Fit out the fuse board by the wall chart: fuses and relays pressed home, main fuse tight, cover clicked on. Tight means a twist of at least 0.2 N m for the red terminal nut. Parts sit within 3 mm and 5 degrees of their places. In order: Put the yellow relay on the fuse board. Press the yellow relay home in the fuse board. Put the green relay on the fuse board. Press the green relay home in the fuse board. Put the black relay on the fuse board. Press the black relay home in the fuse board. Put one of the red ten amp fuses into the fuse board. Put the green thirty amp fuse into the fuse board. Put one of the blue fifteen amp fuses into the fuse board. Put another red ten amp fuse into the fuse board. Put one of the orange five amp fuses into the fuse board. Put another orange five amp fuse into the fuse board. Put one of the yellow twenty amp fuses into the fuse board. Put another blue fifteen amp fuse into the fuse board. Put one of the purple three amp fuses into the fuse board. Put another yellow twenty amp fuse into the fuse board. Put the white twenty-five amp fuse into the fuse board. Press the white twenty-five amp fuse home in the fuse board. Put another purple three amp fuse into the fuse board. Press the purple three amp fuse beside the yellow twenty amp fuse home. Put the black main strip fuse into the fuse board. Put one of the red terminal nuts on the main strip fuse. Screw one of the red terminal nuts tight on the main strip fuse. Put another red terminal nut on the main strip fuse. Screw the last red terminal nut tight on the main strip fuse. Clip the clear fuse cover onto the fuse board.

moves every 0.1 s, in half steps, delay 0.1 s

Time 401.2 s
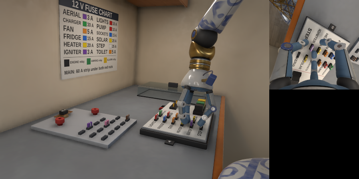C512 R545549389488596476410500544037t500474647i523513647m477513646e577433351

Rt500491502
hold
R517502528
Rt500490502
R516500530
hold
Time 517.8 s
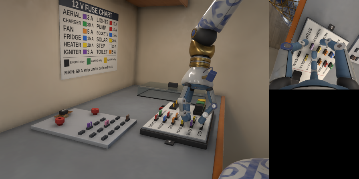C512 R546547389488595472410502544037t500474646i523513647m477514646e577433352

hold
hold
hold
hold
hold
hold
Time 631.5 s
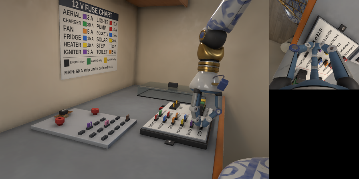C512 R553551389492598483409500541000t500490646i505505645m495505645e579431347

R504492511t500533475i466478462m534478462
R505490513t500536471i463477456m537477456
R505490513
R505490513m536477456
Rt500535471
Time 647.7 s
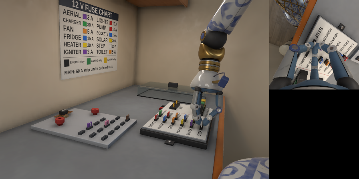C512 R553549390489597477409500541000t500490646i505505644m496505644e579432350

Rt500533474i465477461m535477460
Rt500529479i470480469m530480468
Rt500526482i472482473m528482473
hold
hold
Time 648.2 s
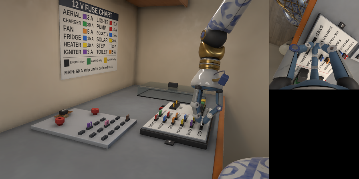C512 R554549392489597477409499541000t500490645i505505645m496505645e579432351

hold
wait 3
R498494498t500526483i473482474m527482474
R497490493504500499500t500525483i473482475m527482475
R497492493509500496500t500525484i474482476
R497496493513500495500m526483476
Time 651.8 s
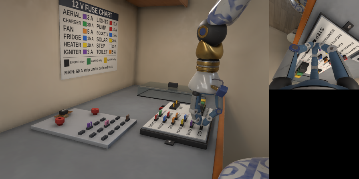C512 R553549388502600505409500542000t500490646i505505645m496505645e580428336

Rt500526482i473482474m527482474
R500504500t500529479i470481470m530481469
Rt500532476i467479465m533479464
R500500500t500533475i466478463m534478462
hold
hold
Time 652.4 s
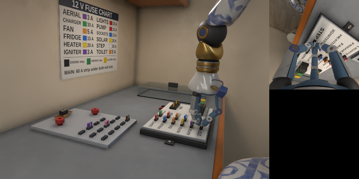C512 R553550388502600505409500542000t500490646i505505644m496505645e580428337

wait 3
Rt500532476i467479464m533479464
R500502500t500527482i472482473m528481473
Rt500524484i475483477m525483477
R500504500t500526483i473482475m527482475
Rt500529480i470481470m530480470
Rt500532476i467479465m533479464
Rt500533475i466478463m534478462
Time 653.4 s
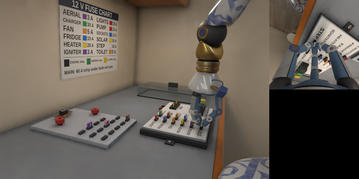C512 R553550388502600505409500542000t500490646i505505645m496505645e579428337

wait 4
R500502500
R500500498
hold
Rt500531477i468479466m532479465
R500502500i467479465
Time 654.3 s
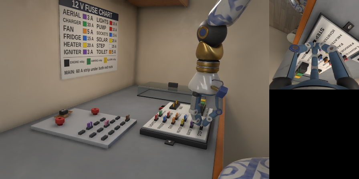C512 R553550388502600505409500542000t500490646i505505644m496505645e580428337

R500504500t500533475i466478463m534478462
hold
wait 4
R500506498
R500508498
R500510500
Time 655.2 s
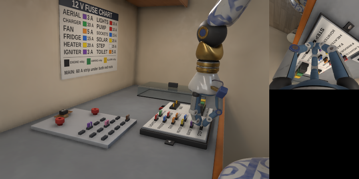C512 R553550388502600505409500542000t500490646i505505644m496505644e580428337

R500510500
Rt500532475
hold
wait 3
R500512500
R500514500
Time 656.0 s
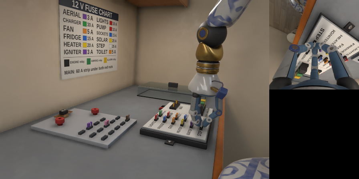C512 R553550388502600505409500542000t500491645i505505644m496505644e579428337

R500514500
R500512500
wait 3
R500506500t500518489i480487484m520487484
R500500500t500499500i499500500m501500500
R500500500i501500500m499500500
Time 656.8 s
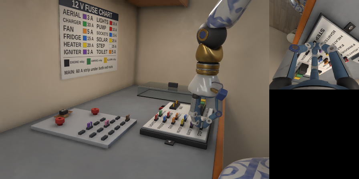C512 R553551388502600505409500542000t500490645i505505644m496505645e579428338

R500500500t500499500i501500500m499501500
Rt500499499i501500499m499500499
Rt500498499i501500499m498500499
Rt500495500i505501500m494502500
Rt500495501i506501501m492502501
Rt500497501i506501502m492502502
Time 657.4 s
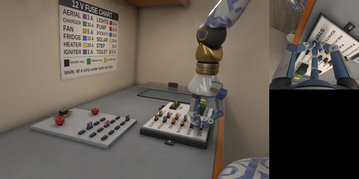C512 R553551388502600505409500542008t500485645i509507645m492507645e579428338

R500488500m496501501
R500472500
R488458499
R469450500
R438462501498498500500
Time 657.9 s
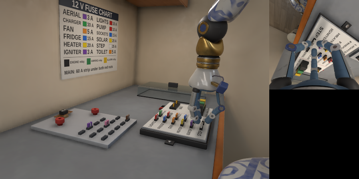C512 R552546388502600505409500542018t500482646i514508647m485509646e581428334

R408484501498498502500
R385498500498498502500
R376500496498498502500
R372500497
R372500497497498503500
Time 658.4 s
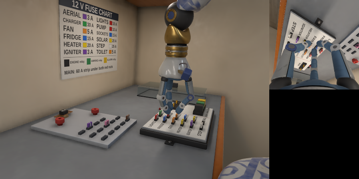C512 R527541388502600503408501540018t500482646i514508647m485509646e573430340

R372502497
R370502497499498504500
R369500499499496504500
R371500499
R384508500500498502500
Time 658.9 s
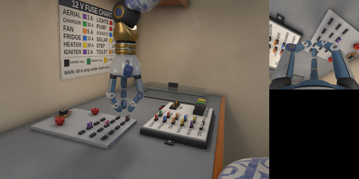C512 R493540386501600501408501538018t500482646i514508647m485509646e554439350

R400516499500498502500
R433524500
R465532499499500504500
R488524499
R498510502
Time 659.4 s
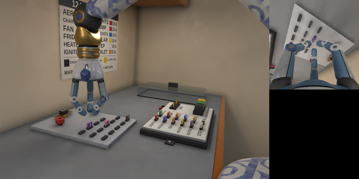C512 R470545386501600500407501537018t500482646i514508647m485509646e539451355

hold
hold
R502508500
R502516500
R502522500
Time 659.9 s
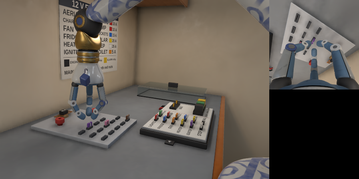C512 R470548386500600500407500537018t500482646i514508647m485509646e539451356

R500524500t500503500i498499500m501499500
R500522500t500505500i496498500m503498500
R500518500i496497500
Rt500505500i495497500m504498500
Rt500505500i495497500m504498500
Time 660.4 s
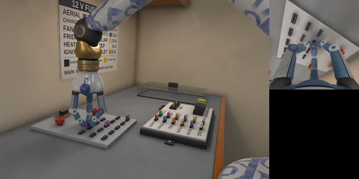C512 R470553386500600500407500537011t500487647i511506647m488507646e537453357

Rt500499500i499500500
Rt500503498i496497497m502498498
Rt500507496i492494494m507495495
Rt500512494i488492492m510493493
R502492500t500512494i489492493
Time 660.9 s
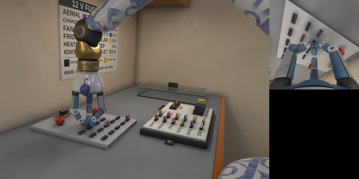C512 R470553386500600500407500537004t500488646i507505645m492505645e537453357

R500484500t500512494i491492494
R500480500i492492495
R500484498t500511495i490492494m509494495
R500490500i490492493
R500496500
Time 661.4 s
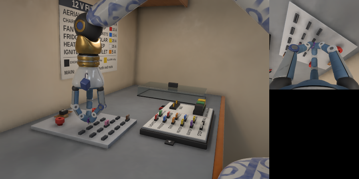C512 R470550386500600500407500537002t500489646i505505645m493505644e538452356

hold
hold
R512490503t500514492i486490490m513491491
R530478504t500524484i474483477m524485479
R556464508t500533475i466478462m533480465
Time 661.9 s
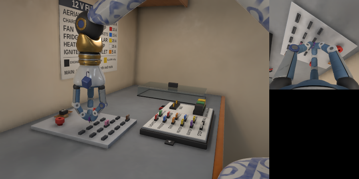C512 R472548386500600500407500537002t500489646i505505645m494505644e539451356

R578456510i466478462
R601464513500502498500t500532475i466478462m532480466
R616480514
R621492518498502498500
R621496518498502498500
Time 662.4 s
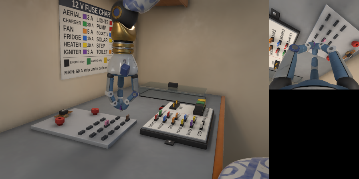C512 R497540390499600501408499538000t500491645i504505644m495505643e555439352

R621498518t500531476
R623500516498502498500
R623500516
R621500518500502498500
R621500518500502498500
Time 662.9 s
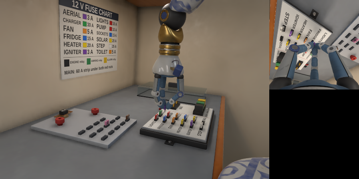C512 R529540394499600500408499540000t500491645i504505644m495505643e572431344

R619502517
R603508514498502498500
R583518512
R551526509
R523528505
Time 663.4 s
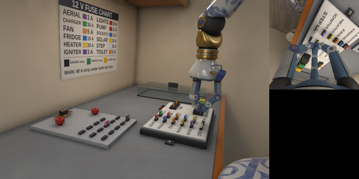C512 R556543398500600500409500541000t500491645i504505644m495505643e580429340

R508520502
hold
R500500500
hold
hold
R498508500
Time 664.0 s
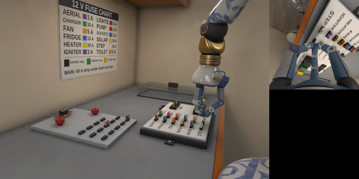C512 R558546399500600500409500541000t500491645i504505644m495505643e580429342

R498516500
R498518500
R498516500
R500514500
R500514500
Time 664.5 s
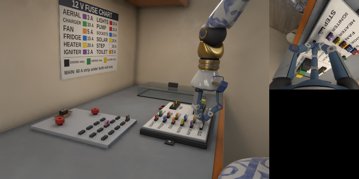C512 R557550399500600500409500541000t500491645i504505644m495505643e579430345

R500518500
R500520500
Rt500531477
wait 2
R498506500t500517490i480487484m519488486
R498498500t500500499i499500500m501500500
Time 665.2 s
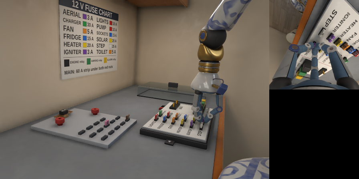C512 R557551399500600500409500541000t500491645i504505644m495505643e579431346

Rt500499500i501500500m500501500
Rt500499500i501501500m499501500
R500500500t500500499i501501499m499501499
Rt500499499i501501499m499501499
Rt500498499i501501499
R500498500t500500499i500499500m501499500
R500486500t500501500
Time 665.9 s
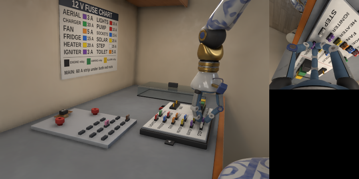C512 R557551399500600500409500541007t500487645i507508644m492507643e579430346

R498470500t500500501i503500501m498500501
R490458492i504501501
R479456483t500498501i504501501m496501502
R465472470t500498501i504501501m496501502
R455492462
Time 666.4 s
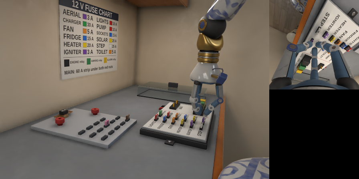C512 R555543397500600500409500541010t500486646i511508646m490507644e580429339

R464510470
R481518484m498500501
R493514494500500502500
hold
hold
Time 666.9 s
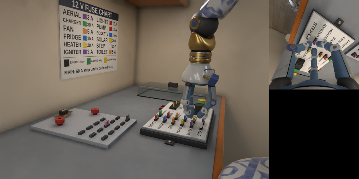C512 R548544391500600500409500541015t500485646i513508646m487508646e579428338

R500500500
R500502500t500502500i499498500m503499500
R500508500t500504500i497497500m504498500
R502512500t500504500m505498500
R502510500t500504500i496498500m505497500
Rt500504500i496498500m505497500
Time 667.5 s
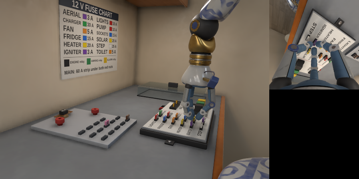C512 R548546391500600500409500541009t500488646i511506646m489506647e579429339

R500504498t500504500i496498500m505497500
R500508498t500504500i496498500m504497499
R500512500t500505500i496498500m503498499
R500512500t500503499i496498498m505497498
Rt500504497i495498497m507497497
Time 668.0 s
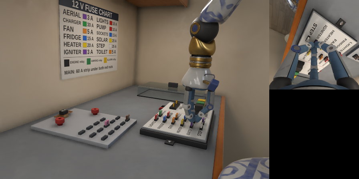C512 R548547390500600500409500541000t500492647i507504647m494503647e578429340

Rt500505497i494498497m507497497
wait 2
R500502498t500503498i496499498m505498498
R500494498t500498499i501501499m499502499
R500486500t500492500i506504500m492505500
R500482500t500491500i508505500m490506500
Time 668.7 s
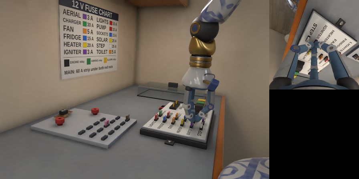C512 R548547390500600500409500541001t500490646i508504646m493504647e579429339

R500488500
Rm496503500
Rm499501500
hold
R500498500t500497500i502502500m497501500
R500492500t500492500i507504500m493504500
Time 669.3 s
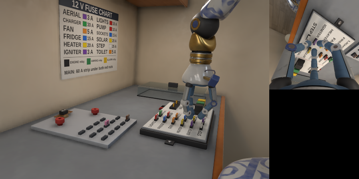C512 R548545390500600500409500541019t500482647i515509646m485509647e579428338

R500488500t500487500i512507500m488507500
R500492500t500484500i515509500m485508500
Rt500483500i516509500m484509500
Rt500482500i516509500m484509500
Rt500482500i516509500m484510500
